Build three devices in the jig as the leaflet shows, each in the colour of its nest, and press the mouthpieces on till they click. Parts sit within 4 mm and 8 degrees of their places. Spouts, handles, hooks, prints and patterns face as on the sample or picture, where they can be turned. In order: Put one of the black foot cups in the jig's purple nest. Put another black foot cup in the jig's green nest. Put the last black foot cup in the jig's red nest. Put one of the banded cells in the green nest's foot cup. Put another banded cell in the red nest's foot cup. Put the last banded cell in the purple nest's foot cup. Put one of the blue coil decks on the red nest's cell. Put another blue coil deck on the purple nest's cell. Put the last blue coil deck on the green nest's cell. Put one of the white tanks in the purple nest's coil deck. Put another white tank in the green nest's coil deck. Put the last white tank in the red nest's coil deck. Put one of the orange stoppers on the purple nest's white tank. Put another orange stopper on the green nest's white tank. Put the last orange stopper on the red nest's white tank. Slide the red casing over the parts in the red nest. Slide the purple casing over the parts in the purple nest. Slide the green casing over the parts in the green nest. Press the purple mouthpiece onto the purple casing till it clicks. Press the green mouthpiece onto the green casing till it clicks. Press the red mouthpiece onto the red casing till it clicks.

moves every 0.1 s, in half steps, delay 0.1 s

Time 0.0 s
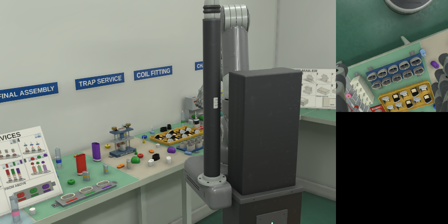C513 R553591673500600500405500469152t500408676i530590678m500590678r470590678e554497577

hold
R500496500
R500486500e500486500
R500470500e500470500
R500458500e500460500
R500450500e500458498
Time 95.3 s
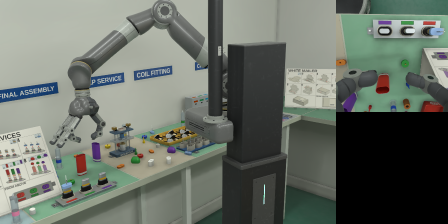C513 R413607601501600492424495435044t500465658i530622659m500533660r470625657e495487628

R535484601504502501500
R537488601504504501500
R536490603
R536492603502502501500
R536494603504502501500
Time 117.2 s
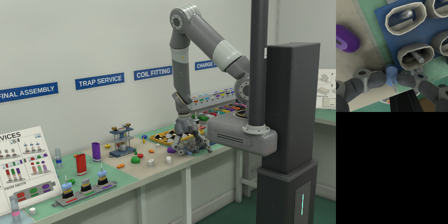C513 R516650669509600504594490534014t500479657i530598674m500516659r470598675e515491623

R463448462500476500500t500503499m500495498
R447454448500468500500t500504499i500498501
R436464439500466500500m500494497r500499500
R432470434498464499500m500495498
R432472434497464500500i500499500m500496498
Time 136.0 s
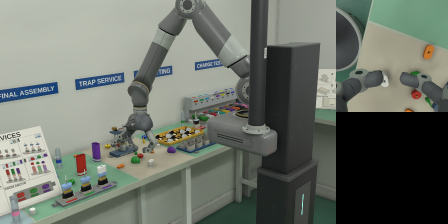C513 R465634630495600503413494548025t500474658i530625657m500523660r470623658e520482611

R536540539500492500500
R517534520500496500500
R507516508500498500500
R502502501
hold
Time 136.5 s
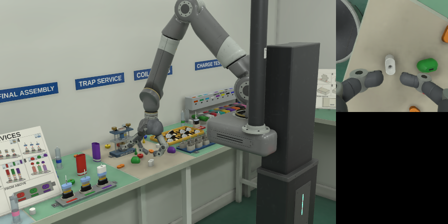C513 R472642637494600502410494543025t500474658i530625657m500523660r470623658e519485617

hold
R498516499501504498500
R500532500501508498500
R500536500
R499530502
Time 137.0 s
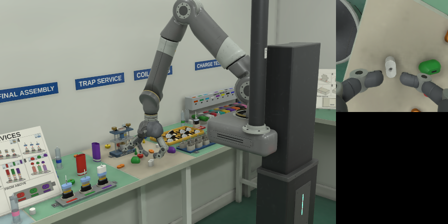C513 R472646637495600503411494546025t500474658i530625657m500523660r470623658e514489617

R500516500
hold
hold
hold
Rt500504500m500496500
Rt500505500m500495500
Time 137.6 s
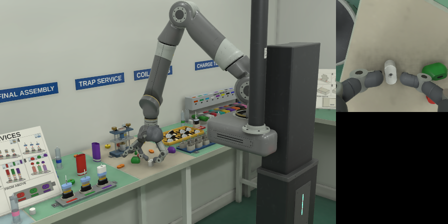C513 R472649637495600503411494546025t500474658i530625657m500523660r470623658e513490618

Rt500505500m500495500
Rt500504500m500495500
Rt500503500m500496500
Rt500503500
Rt500499500
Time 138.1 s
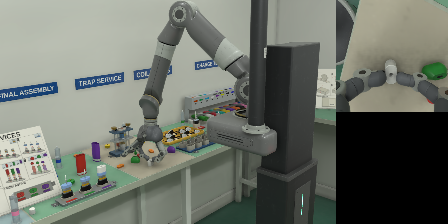C513 R472649637495600503411494546013t500480658i530625657m500516660r470623658e513490618

Rt500501498i500498502m500495497r500499500
Rt500504497i500494505m500491495r500496503
Rt500503498i500493506m500494497r500494505
R500498500t500505498i500493506m500492497r500496503
R501482498i500492506m500492496r500498501
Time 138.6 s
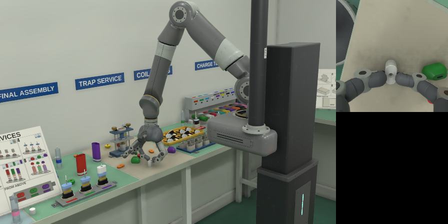C513 R472649637495600503411494546012t500479658i530620661m500515660r470616664e513490618

R496462495500502500500t500506497i500493505m500491496r500499501
R481446478500506500500t500507497m500490495r500499500
R464438461500508500500t500508496i500494504m500489494
R451436446500508500500i500492505m500488494r500499500
R444438438500510500500
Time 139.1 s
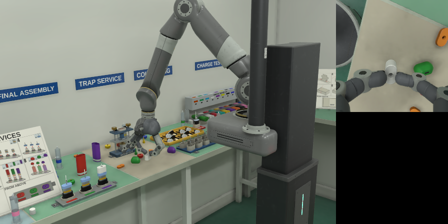C513 R468638633495600503413494549012t500480658i530611668m500515660r470608670e518484611

R439442434500510500500i500494504m500489494r500503498
R437446430500510500500t500507497i500495503m500489495
R437450430500510500500m500490495r500504497
R436456429500510500500i500499500
R434462425498510499500t500506497i500499500m500491495
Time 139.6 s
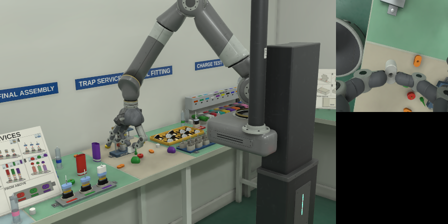C513 R450621613495600504419494558012t500480658i530601674m500515660r470604673e519480595

R432470424498510499500i500499500m500491496
R432478424500510500500t500505497i500497501m500492496
R430482423502510501500i500496502
R429490422499510502500i500496502m500493496
R429500422499510502500i500496501e461538456
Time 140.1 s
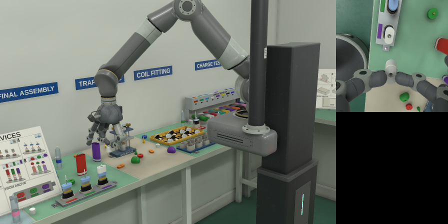C513 R431614591496600505425494566012t500480658i530598675m500515661r470602674e511486584

R430508423499510502500
R435514426500510500500i500499500
R452526447500508500500
R470536470500504503500
R487524488499502504500
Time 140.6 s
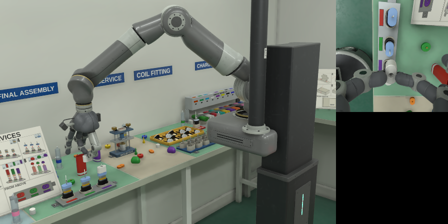C513 R415618574497600505431495572012t500480658i530595676m500515661r470602674e501497575

hold
hold
hold
R498502499497500498500
R495504496496500495500
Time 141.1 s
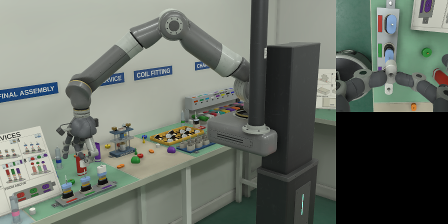C513 R414621572496600505432494573012t500480658i530595676m500515661r470602674e500499574

R497508498
R500512497498500499500
R501512498
R500514500
R500514500
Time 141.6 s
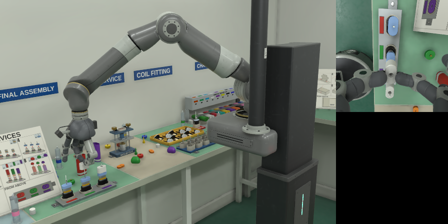C513 R413624572498600503432497573012t500480658i530595676m500515661r470602674e498502575

R502514501
R502520501
R500528500m500492496
R500528500t500506497m500490495
R502524501t500507497m500489495
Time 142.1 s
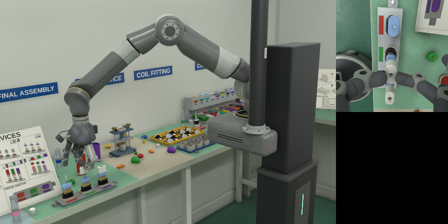C513 R413629571498600502432497573012t500480658i530595676m500516660r470602674e496504575

R502520501t500507496m500488494
R499518502
R499516502
R502514501
R502514501
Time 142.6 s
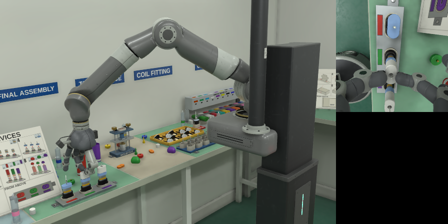C513 R413633572498600502432497573012t500480658i530595676m500516660r470602674e494506575

R502514501
R502514501
Rt500508497
R503510500
R502506501
R502504501
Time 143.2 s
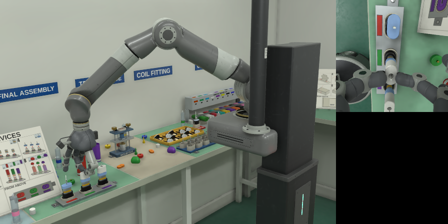C513 R413633572498600502432497573013t500480658i530595676m500516660r470602674e494506575

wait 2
Rt500504498m500493497r500503498
Rt500499500m500499500r500501500
Rt500498500m500501500
Rt500497500m500503500
Rt500496500m500505500
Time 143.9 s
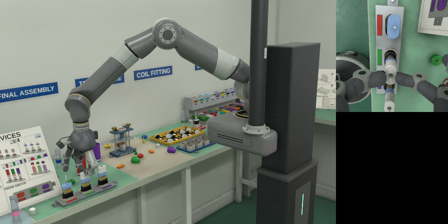C513 R413633572498600503432497573015t500478658i530595676m500517660r470602674e494507575

Rt500492500i500509496m500510500r500507496
Rt500486500i500519490m500515500r500513491
Rt500490500i500520488r500511492
Ri500516489r500510493
Ri500513490r500511491
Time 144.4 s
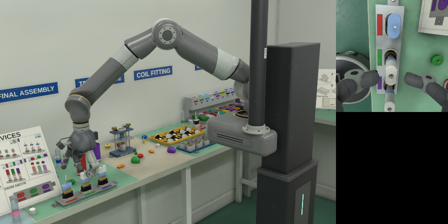C513 R413634572498600503432497573041t500467658i530613666m500531660r470613667e494507575

Ri500509493r500510492
Ri500506495r500507494
R500488500
R500466500r500501499
R502448501500508500500i500501499
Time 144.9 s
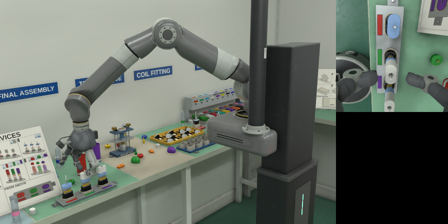C513 R413631572498600502432497573044t500465658i530624658m500533660r470623659e495505575

R502444501500522500500r500502498
R500448500500530500500
R498452499500532500500
R500464500501524498500r500503497
R501482498
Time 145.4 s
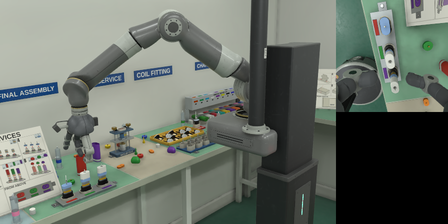C513 R413618572498600503450497586044t500465658i530624657m500533660r470622659e499500573

hold
R499502502500500500500
hold
Rt500513505i500491508m500491504r500495504
Rr500486511
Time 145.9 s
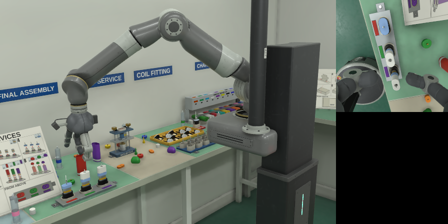C513 R413617572499600503452497587041t500467659i530623658m500532661r470621661e500499573

Rm500491504r500490508
Rt500505503m500491503r500485510
Rm500494504r500478512
Rt500500502m500497504r500478512
Rt500500502m500502504r500477510
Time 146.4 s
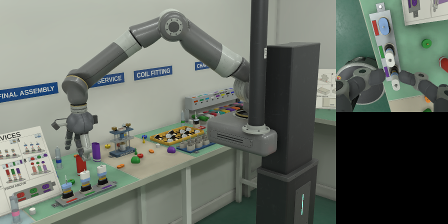C513 R413617572499600503452497587020t500477665i530616665m500520668r470594678e500499573

Rt500499502m500504505r500476508
Rt500499503m500505505r500476507
Rm500505504r500475505
Rt500499502m500506504r500475504
Rt500498502m500506504r500475502
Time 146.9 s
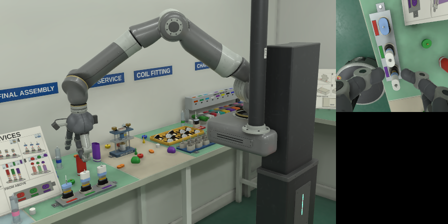C513 R413617572499600503452497587029t500475669i530616665m500527674r470558689e500499573

Rt500495504m500505504r500475500
Rt500491505m500503502r500475499 B504500496
Rt500492505r500475497 B515500484
Rt500495503r500478496 B531499468
R497502510r500484496 B544498453
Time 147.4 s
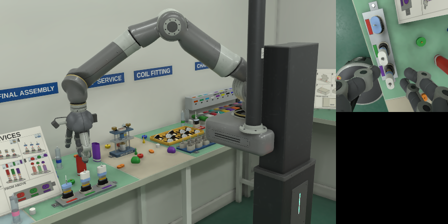C513 R410616579499600504454496589042t500466675i530615665m500532678r470524688e498499576

Rr500489496 B551498446
Rr500492496 B552497446
R502498497r500493496 B548498450
Rr500494496 B538498461
Rr500494496 B524499475
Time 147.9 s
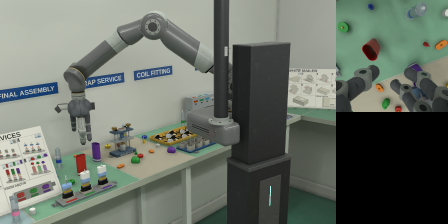C513 R397617640500600503474497596044t500465676i530615665m500532678r470506681e482499620

Rr500494495
R503496488r500494495
R501498492r500495495
R499500502r500495495
Rr500495495
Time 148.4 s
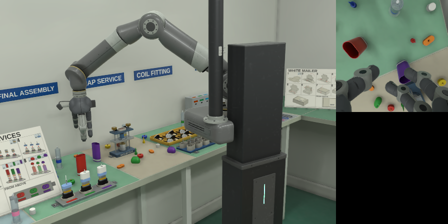C513 R397617643500600503475497597044t500465676i530615665m500532678r470497673e481499622

Rr500495494
Rr500495494
Rr500496494
Rr500496494
Rr500496494
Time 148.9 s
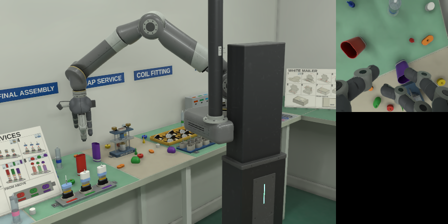C513 R397617643500600503475497597044t500465676i530615665m500532678r470490664e481499622

R503492503500504500500r500496494
R512472513499512502500r500496493
R524454527499522502500r500497493
R539454546498530504500r500497493
R552466562497534503500
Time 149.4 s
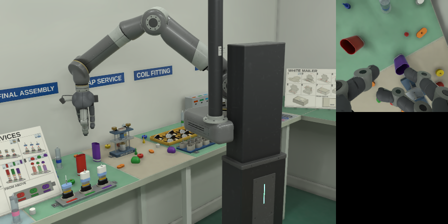C513 R402609649498600503491497599044t500465676i530615665m500532678r470484653e487493623

R557476571497536501500
R558482574499536502500
R559490572499536502500
R560492574501536503500
R561496573500536504500
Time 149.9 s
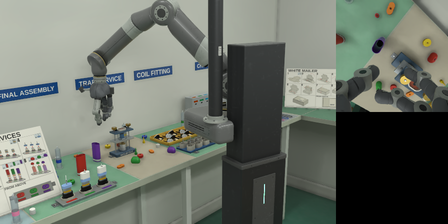C513 R418605669496600503525498597044t500465676i530615665m500532678r470484651e496485629

R561498573500536504500
R561500573499536502500
R560500574499536502500
R560502574501534503500
R561502573501534503500
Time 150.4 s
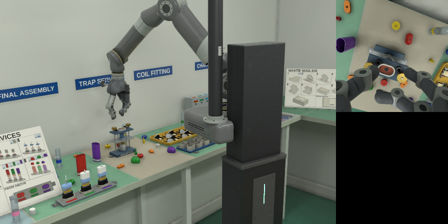C513 R434605689494600504556500583044t500465676i530615665m500532678r470484651e502481634

R559502572503536503500
R559502572503536503500
R561502573501536503500
R561502573501536503500
R561502573504536502500
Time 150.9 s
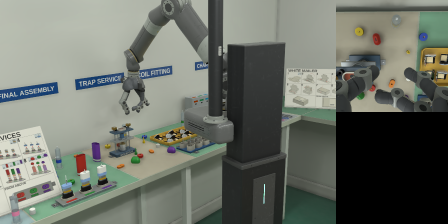C513 R451605709493599507581502559044t500465676i530615665m500532678r470484651e506480640

R559502572504536502500
R559502572503536503500
R560502574503536503500
R561502573504534502500
R557502571504534502500
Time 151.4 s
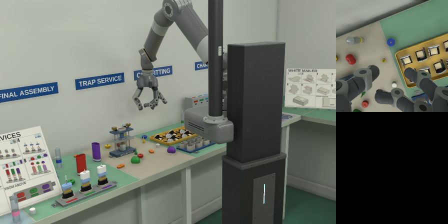C513 R468606729494599512596503528044t500465676i530615665m500532678r470484651e506482647

R559502572504536502500
R559500572504536502500
R559502572504536502500
R558502574504536502500
R559502572504536500500
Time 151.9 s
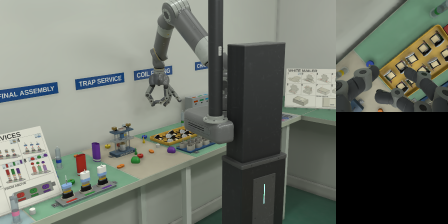C513 R484607749497599516600504494044t500465676i530615665m500532678r470484651e505487656

R561500573506536500500
R559502572506536500500
R559504572504534500500
R558504574504534500500
R558502574504536500500
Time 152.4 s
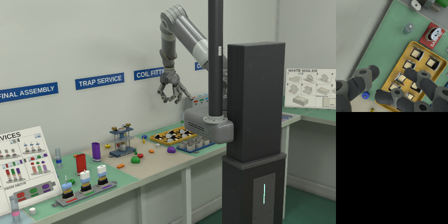C513 R500607770503598520592505461044t500465676i530615665m500532678r470484651e503495667

R559502572504536500500
R559506572504536500500
R560508574504536500500
R558510574504534500500
R559512572505536498500
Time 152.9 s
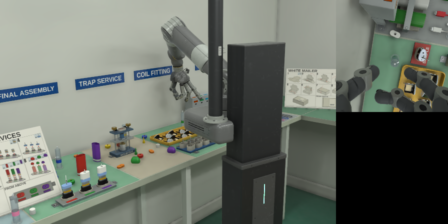C513 R517609790511597520573506432044t500465676i530615665m500532678r470484651e504509683

R553524565505534498500
R540550551504526500500
R524574531503516499500
R510590513503508499500
R501594503
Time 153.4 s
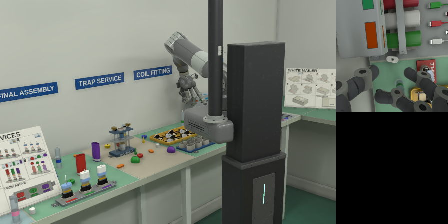C513 R526624802517597519557506418044t500465676i530615665m500532678r470484651e507527695

R500580500
R500556500
R499526497
R499506497
hold
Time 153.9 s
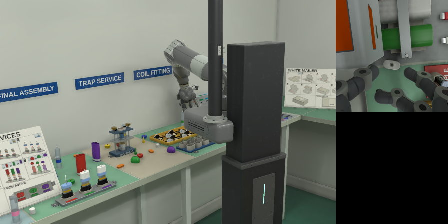C513 R526637801517597520557507418044t500465676i530615665m500532678r470484651e506533697

R500500500
R500504500i500502498
R500512500
R501522503500502500500
R503528503i500500499
